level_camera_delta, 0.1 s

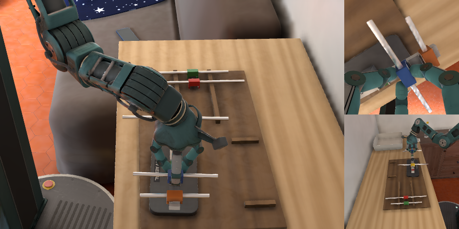R 25 780 674, -1 100 -7, -87 -4 -49, 19, tips 0 -16 151, 19 11 153, -13 7 151. Camera 916, 2 68 73, 100 -2 0

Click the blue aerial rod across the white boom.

R500506500500500500485t500504498i488493494m508496496
